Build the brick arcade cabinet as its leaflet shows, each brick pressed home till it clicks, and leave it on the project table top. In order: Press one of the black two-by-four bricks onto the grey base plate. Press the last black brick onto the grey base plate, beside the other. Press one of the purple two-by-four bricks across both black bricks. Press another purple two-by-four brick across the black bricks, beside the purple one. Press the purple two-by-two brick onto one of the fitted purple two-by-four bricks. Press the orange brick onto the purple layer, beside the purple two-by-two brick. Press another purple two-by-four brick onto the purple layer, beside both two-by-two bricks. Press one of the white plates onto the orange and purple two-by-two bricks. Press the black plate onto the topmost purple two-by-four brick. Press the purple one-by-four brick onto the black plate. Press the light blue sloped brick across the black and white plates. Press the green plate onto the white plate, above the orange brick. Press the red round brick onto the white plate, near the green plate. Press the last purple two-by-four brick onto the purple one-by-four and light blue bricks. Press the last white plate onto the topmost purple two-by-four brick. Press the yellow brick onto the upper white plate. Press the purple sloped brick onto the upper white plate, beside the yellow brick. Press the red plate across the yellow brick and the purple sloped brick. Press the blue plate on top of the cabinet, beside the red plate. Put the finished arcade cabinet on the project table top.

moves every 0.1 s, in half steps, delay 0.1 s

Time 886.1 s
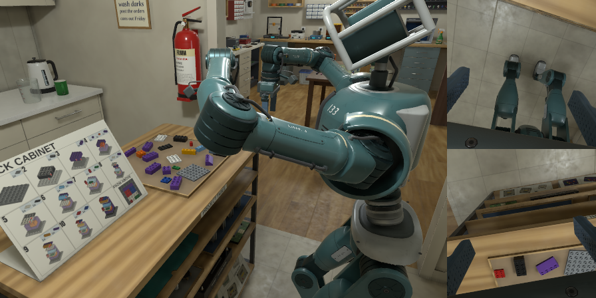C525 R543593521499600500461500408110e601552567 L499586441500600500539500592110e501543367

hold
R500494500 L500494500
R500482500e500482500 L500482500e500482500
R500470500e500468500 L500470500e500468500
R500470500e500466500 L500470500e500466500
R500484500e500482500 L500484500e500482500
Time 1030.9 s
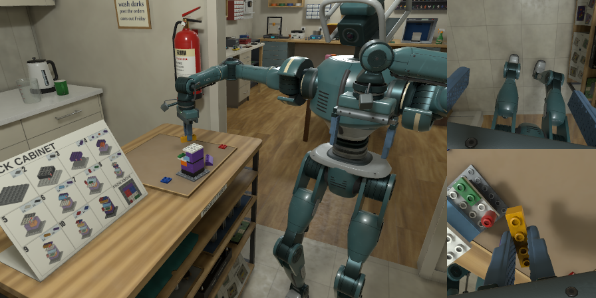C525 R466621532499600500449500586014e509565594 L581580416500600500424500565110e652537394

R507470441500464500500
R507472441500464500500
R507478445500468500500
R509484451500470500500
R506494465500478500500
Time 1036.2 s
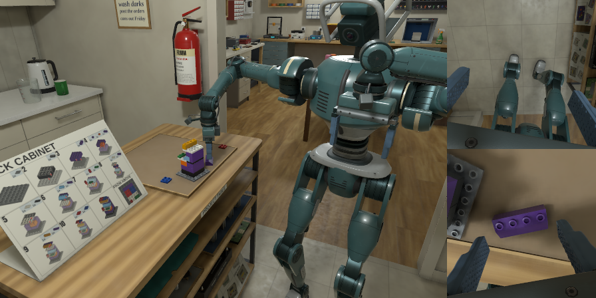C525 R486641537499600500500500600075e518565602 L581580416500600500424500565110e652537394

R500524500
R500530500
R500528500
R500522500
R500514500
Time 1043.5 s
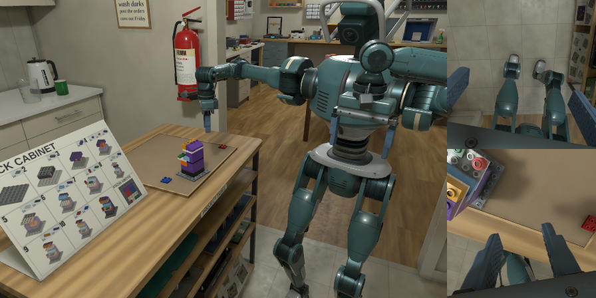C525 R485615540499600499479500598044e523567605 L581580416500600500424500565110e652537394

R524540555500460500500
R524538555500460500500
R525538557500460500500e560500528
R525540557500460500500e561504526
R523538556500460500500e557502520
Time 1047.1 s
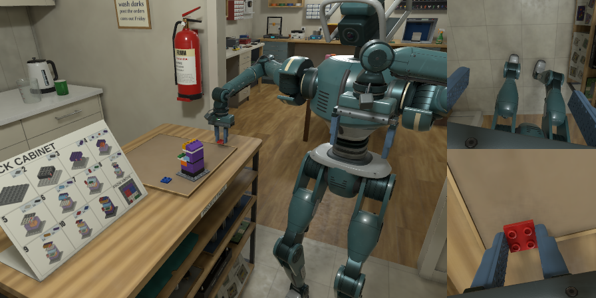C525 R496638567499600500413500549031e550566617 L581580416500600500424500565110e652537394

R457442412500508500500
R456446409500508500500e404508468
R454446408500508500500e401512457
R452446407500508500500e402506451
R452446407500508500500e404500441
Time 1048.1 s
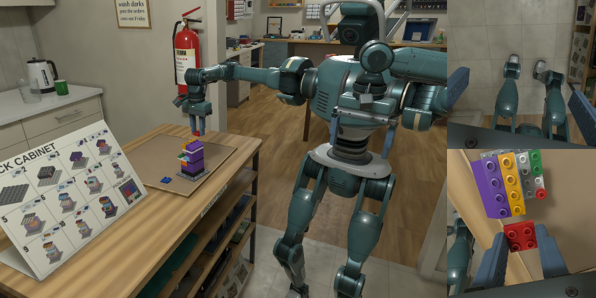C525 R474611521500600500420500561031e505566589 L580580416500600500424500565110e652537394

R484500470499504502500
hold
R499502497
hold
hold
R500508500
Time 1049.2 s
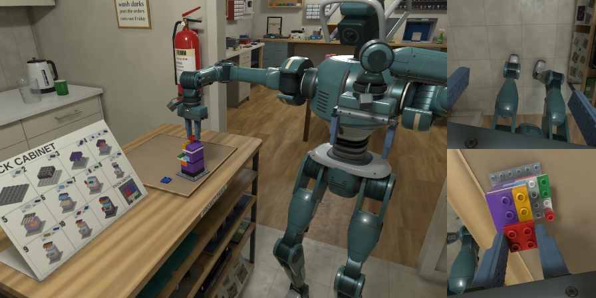C525 R472614517499600500421500562031e503566585 L581580416500600500424500565110e652537394

R500512500
R500516500
R500520500
R500522500
R500520500
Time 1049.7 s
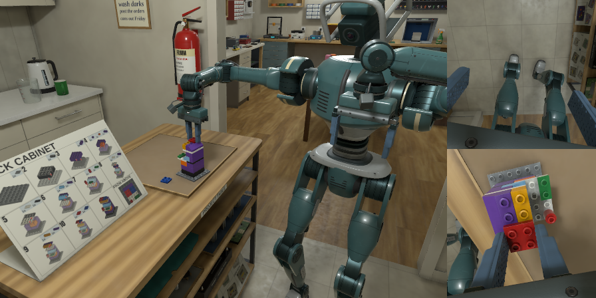C525 R472616517499600500422499562031e503566586 L581580416499600500424500565110e652537394

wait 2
R500512500
R500504500501498498511
R500502500
R500502500500500500500
hold
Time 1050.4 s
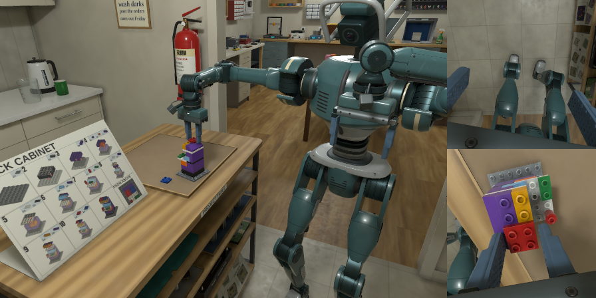C525 R472616517500600500421500561042e503566586 L580580416500600500424500565110e652537394

R500496500
R495486497
R487476494
R468476479500496500500
R445484466500492500503
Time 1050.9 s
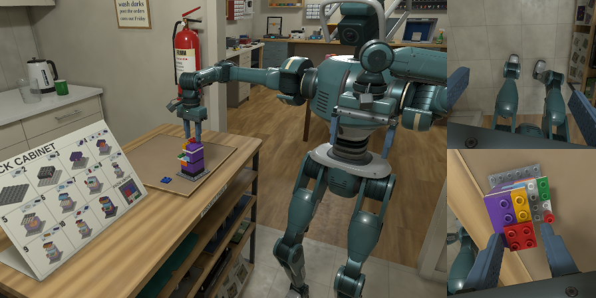C525 R470613516499600500421500562042e501566583 L581580416500600500424500565110e652537394

R423498453500488500500
R414510448500486500500
R418528450500484500500
R430548456499484502500
R449572468499484502500
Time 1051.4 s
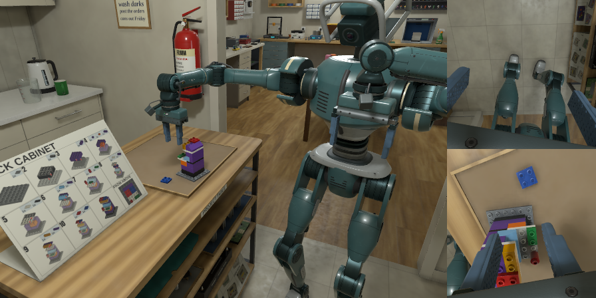C525 R451615504500600500415501552045e492566565 L581580416500600500424500565110e652537394

R467588481499486502500e488516465
R484594492500486500500
R495588497499486502500
R502568501499490502500
R501544503499494502500
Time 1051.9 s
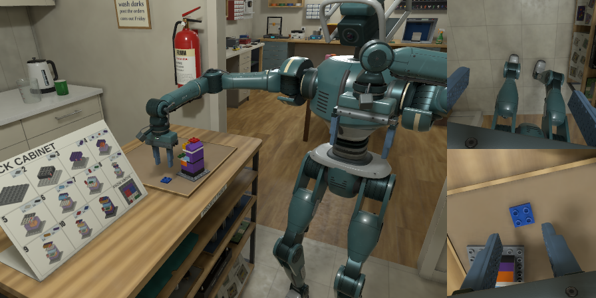C525 R445637500500600500409500541045e491572559 L581580416500600500424500565110e652537394

R500518500
R500506500
hold
hold
R499514502
R499530502
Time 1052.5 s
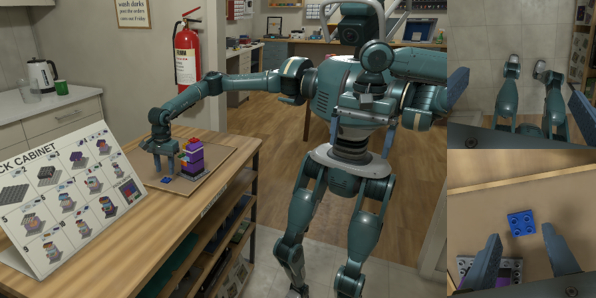C525 R445641500499600499408500539045e491573559 L581580416500600500424500565110e652537394

R500538500
R501534498
R500524500
R500516500
R500508500
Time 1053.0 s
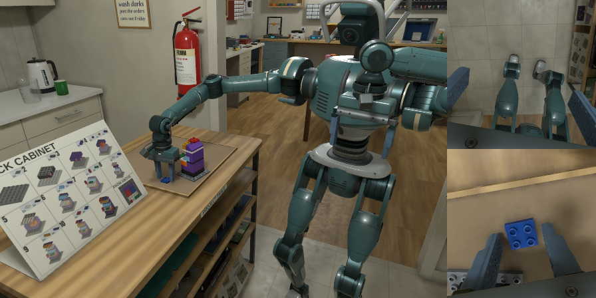C525 R445648501500600499408500539045e491575557 L581580416500600500424500565110e652537394

hold
R500500500
R500500500500500500460
R500500500500500500460
R500500500500500500460
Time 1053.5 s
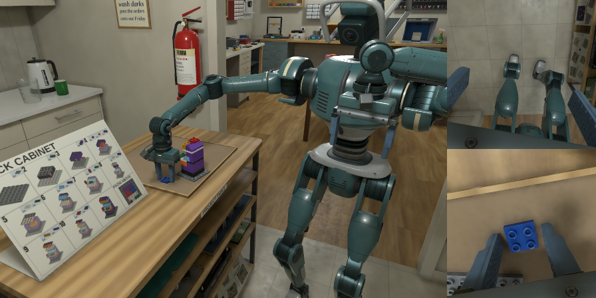C525 R445649501500600499408500539035e491575557 L581580416500600500424500565110e652537394

hold
hold
hold
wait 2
R500482500
R500460500500504500500
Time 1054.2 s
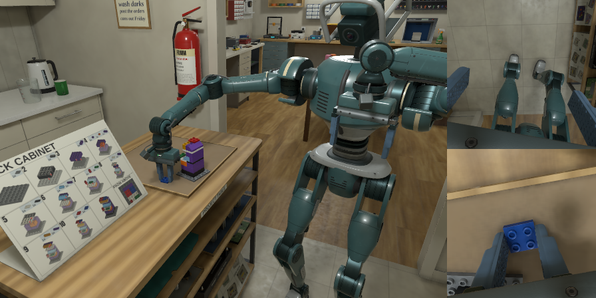C525 R445648501500600499408500539031e491575558 L580580416500600500424500565110e652537394

R500432500500508500500
R500412500500512500500
R502398501501514498500
R505398503503514499500
R518404509502514501500
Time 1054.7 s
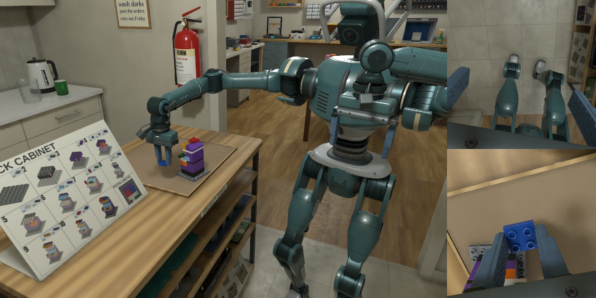C525 R446626501500600499412500548031e491569561 L581580416500600500424500565110e652537394

R537414516500514500500
R556434526501514498500
R571452533501514498500
R576472536501512498500
R572486531499510497500
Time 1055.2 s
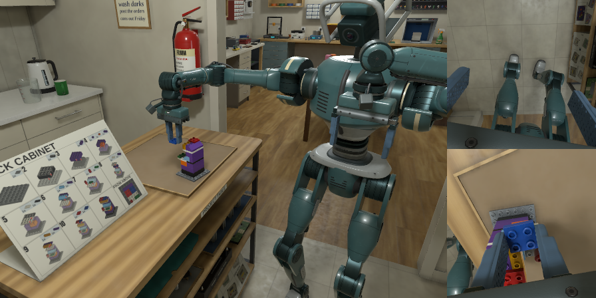C525 R460610508499600500419499559031e496565573 L581580416500600500424500565110e652537394

R550500521499508497500
R528510512
R511510505
hold
hold
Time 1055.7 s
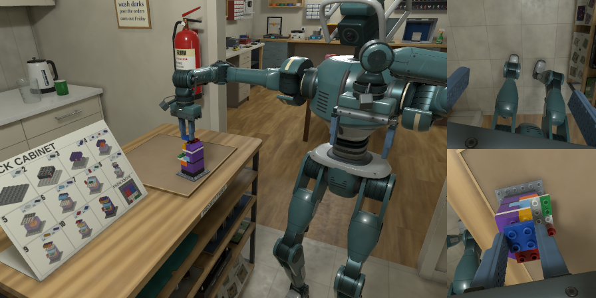C525 R467611511500600499421500561031e498566579 L581580416500600500424500565110e652537394

hold
R501508498500502500500
R501516498499502502500
R500518500
R499516502
R500512500
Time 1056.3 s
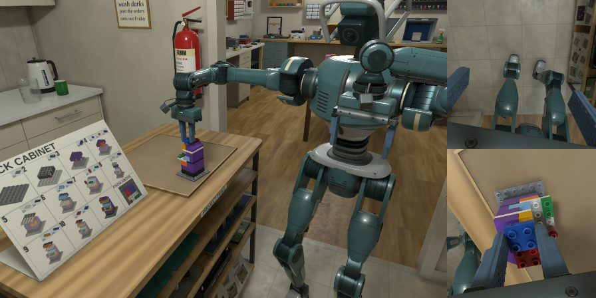C525 R467614511499600499422500562031e499566579 L581580416500600500424500565110e652537394

R500510500
R500512500
R500516500
R500520500
R500524500
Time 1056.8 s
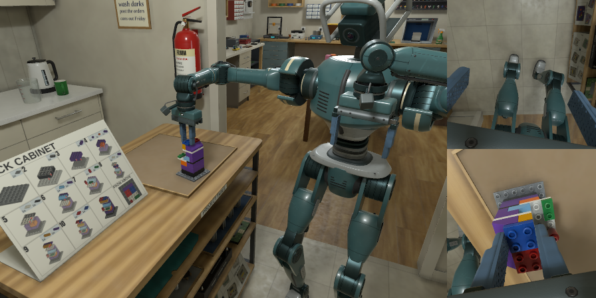C525 R467616511499600499422500562031e499566579 L581580416500600500424500565110e652537394

R500520500
hold
hold
R500512500
R500504500501500498511
R500502500
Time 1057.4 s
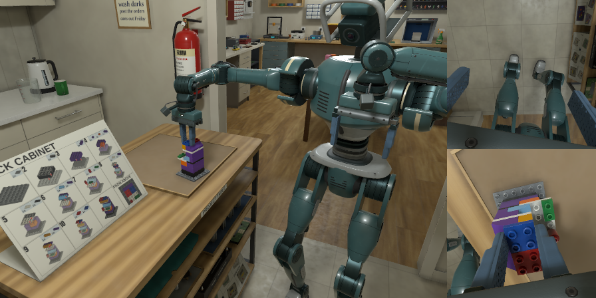C525 R467616511499600499422499562032e499567579 L581580416500600500424500565110e652537394

hold
hold
R502496501
R504486502
R508474502500504500536
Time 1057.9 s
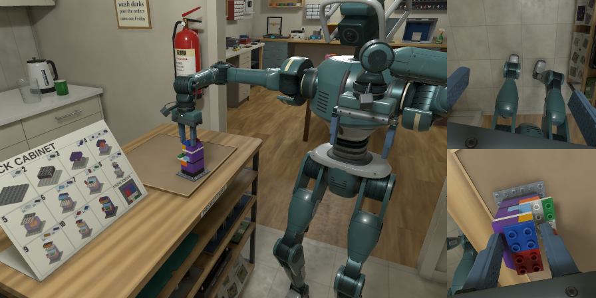C525 R468615511499600500422500562042e499566579 L580580416500600500424500565110e652537395

R508476502500514500500
R504488502500526500500
R502498501500534500500
R502498501500538500500
R504498502500538500500
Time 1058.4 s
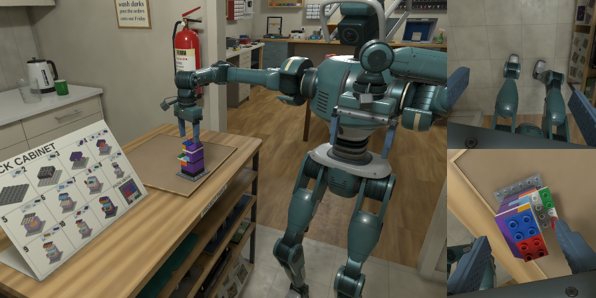C525 R469612511499600500438500579078e499566580 L580580416500600500424500565110e652537395

R504498502500538500500
R504498502500538500500
R504498502500540500500
R504498502500540500500
R504498502500540500500
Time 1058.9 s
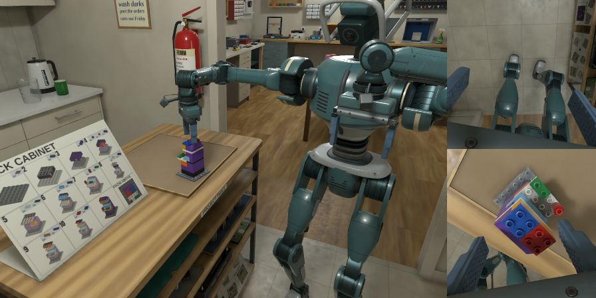C525 R470611512499600499470500595078e499566580 L581580416500600500424500565110e652537394

R502498501500538500500
R502498501500538500500
R504498502500538500500
R504498500500538500500
R504498500500538500500e500494500
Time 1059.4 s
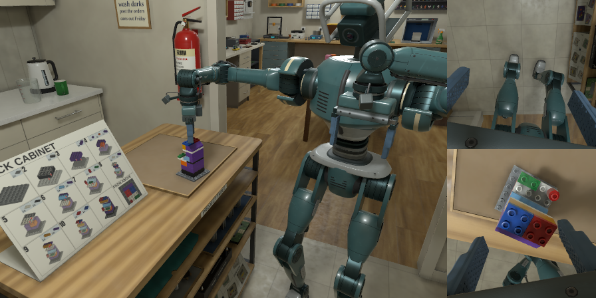C525 R471611512499600500504500600078e500566581 L581580416500600500424500565110e652537394

R504498500500540500500
R504500502500540500500
R504502502500538500500
R504502502500538500500
R502504501500538500500
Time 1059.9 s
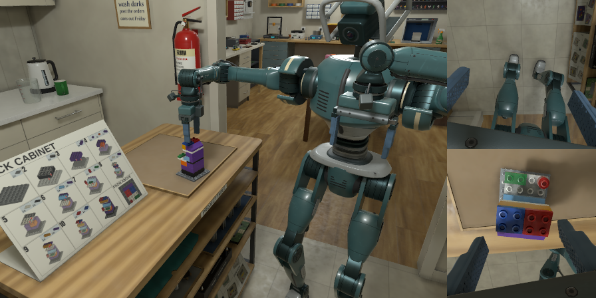C525 R472611512499600500539501592078e500565581 L581580416500600500424500565110e652537394

R502504501500536500500
R500504500500532500500
R500502500500526500500
R500502500500516500500
R500500500500508500500
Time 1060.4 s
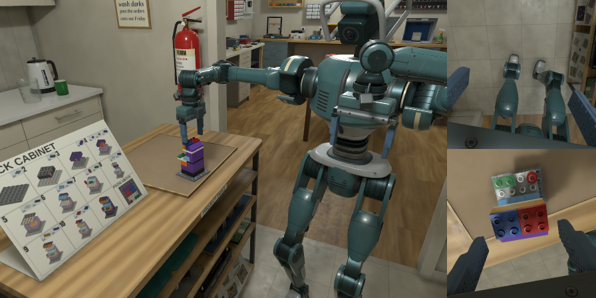C525 R472611512499600500561501579078e500566581 L581580416500600500424500565110e652537394

R500500500
hold
hold
R500522500
R500542500
R500554500
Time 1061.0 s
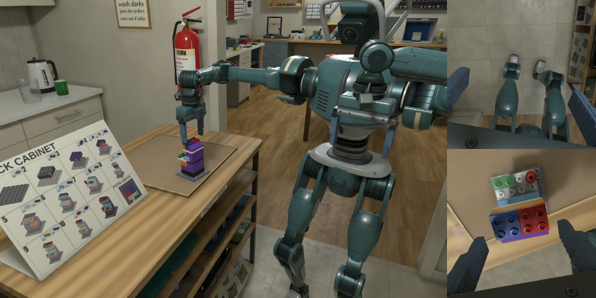C525 R472614512499600500562501578078e500566582 L581580416500600500424500565110e652537394

R500552500
R500552500
R500548500
R500536500
R500520500
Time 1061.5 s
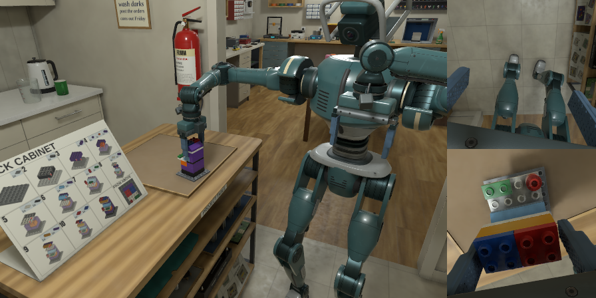C525 R472627512499600500562500578078e500568582 L581580416500600500424500565110e652537394

hold
R500502500
R500500500498500499460
R500500500500500500460
R500500500500500500460
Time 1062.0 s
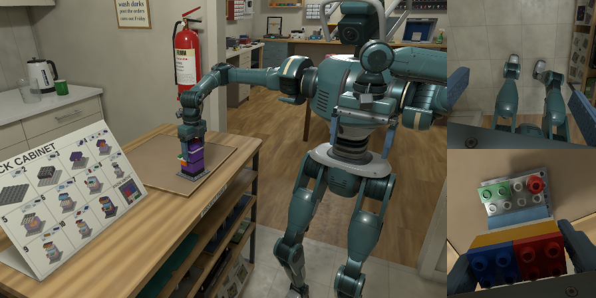C525 R472629512499600499562501579070e500568582 L581580416500600500424500565110e652537394

R500500500500500500460
R500500500500500500490
R500500500500500500490
R500500500500500500490
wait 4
R499486497
R496474489
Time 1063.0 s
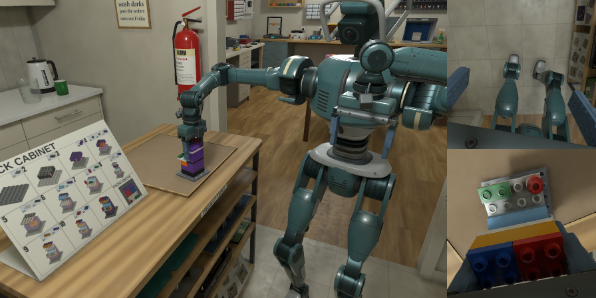C525 R472628512499600500562500579063e500568582 L580580416500600500424500565110e652537394

R491470464
R483474440
R477484421
R474496413
R475502411e469506413
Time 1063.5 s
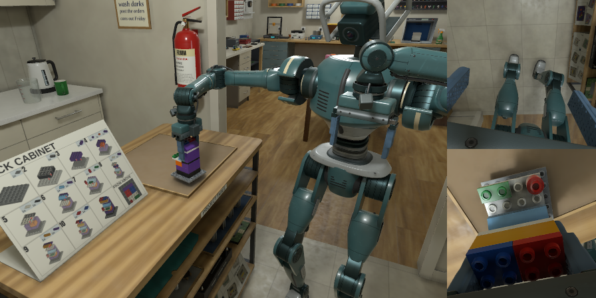C525 R467623497500600500562500579063e493570567 L580580416500600500424500565110e652537394

R474502413e476504414
R474502413e480500414
R475504411e486508408
R475504411e492504409
R476506414
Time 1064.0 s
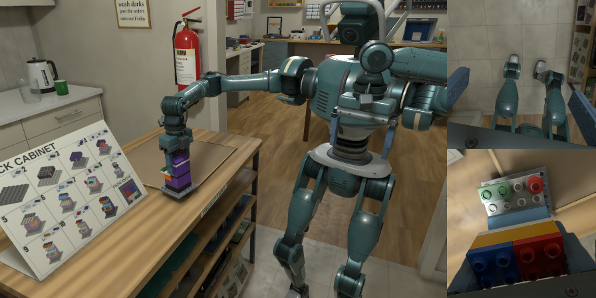C525 R461624474500600500562500578063e489571543 L580580416500600500424500565110e652536394

R476510419
R478512427
R485516450
R491518473
R496512491
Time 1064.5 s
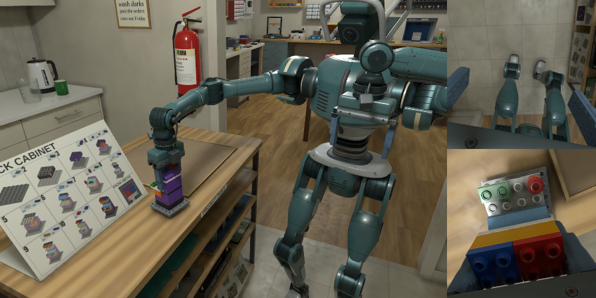C525 R456628458500600500562500578063e490572525 L581580416500600500424500565110e652537394

hold
hold
hold
R500504500
R500510500
R500512500
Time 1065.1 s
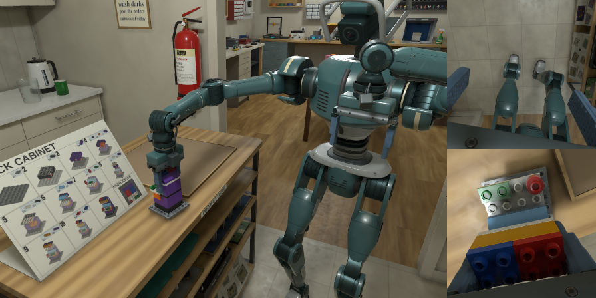C525 R456630458500600500562501578063e491573525 L580580416500600500424500565110e652537394

R500508500
R500504500
R502504501
hold
hold
R499504502
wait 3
R499504502500500500516
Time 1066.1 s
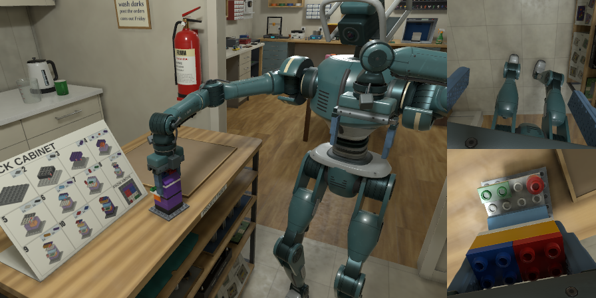C525 R456631458499600500562501579063e491573524 L581580416500600500424500565110e652537394

hold
R500502500
hold
R500496500
R500482500
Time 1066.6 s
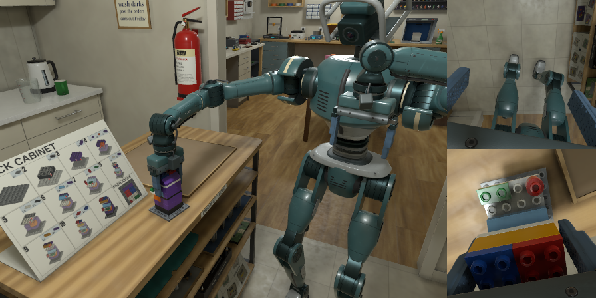C525 R456631458499600500562501579079e491573525 L581580416500600500424500565110e652537394

R500462500
R500442500
R500428500
R498420499
R498416499
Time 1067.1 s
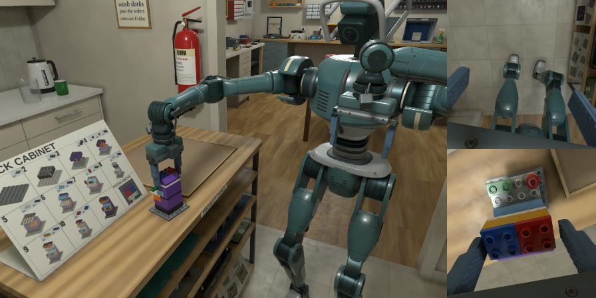C525 R456618458499600499562501579079e490567525 L581580416500600500424500565110e652537394

R501416498
R501424498
R500436500
R500452500
R500472500
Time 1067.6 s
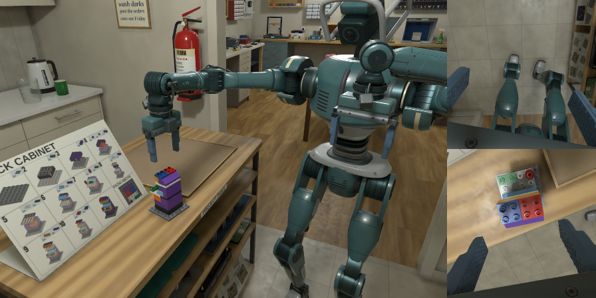C525 R456599458500600500562501579079e491559523 L581580416500600500424500565110e652537394

hold
hold
hold
hold
hold
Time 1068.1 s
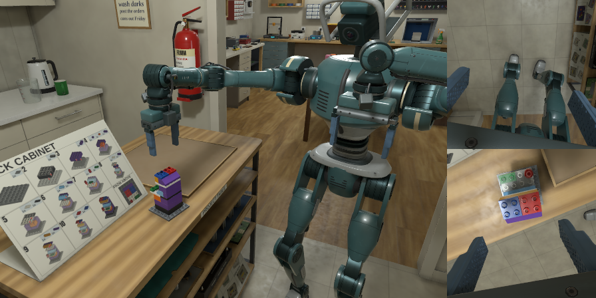C525 R456597458500600500562501579079e491559522 L580580416500600500424500565110e652537394

hold
hold
hold
hold
hold
